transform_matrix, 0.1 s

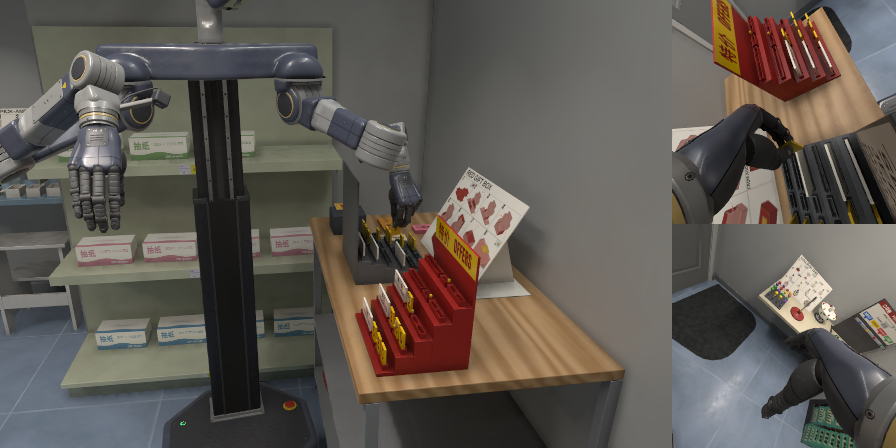R 532 -192 414, 0 0 -100, 100 0 0, 96, tips 15 -12 123, 21 106 124, 4 106 125, -13 107 122, -28 104 102. L 135 466 194, -28 0 -96, -95 -14 28, 1, tips 15 -40 124, 23 -55 125, 6 -56 125, -10 -42 56, -22 -42 51. Base. Camera 1415 -47 700, -91 24 -35, 25 97 1
right matrix: 0.001 1.000 -0.003 0.532 1.000 -0.001 -0.001 -0.192 -0.001 -0.003 -1.000 0.414; gripper: 0.096; thumb: 0.015 -0.012 0.123; index: 0.021 0.106 0.124; middle: 0.004 0.106 0.125; ring: -0.013 0.107 0.122; little: -0.028 0.104 0.102
left matrix: 0.135 -0.951 -0.279 0.135 -0.990 -0.140 -0.005 0.466 -0.035 0.277 -0.960 0.194; gripper: 0.001; thumb: 0.015 -0.040 0.124; index: 0.023 -0.055 0.125; middle: 0.006 -0.056 0.125; ring: -0.010 -0.042 0.056; little: -0.022 -0.042 0.051
base: 0.000 0.000 0.000

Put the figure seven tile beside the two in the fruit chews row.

right matrix: 0.000 1.000 -0.002 0.532 1.000 0.000 0.001 -0.192 0.001 -0.002 -1.000 0.415
left matrix: -0.099 -0.957 -0.274 0.184 -0.995 0.091 0.042 0.441 -0.015 0.277 -0.961 0.200; gripper: 0.000; thumb: 0.016 -0.049 0.121; index: 0.022 -0.050 0.123; middle: 0.006 -0.051 0.123; ring: -0.011 -0.043 0.056; little: -0.021 -0.041 0.052
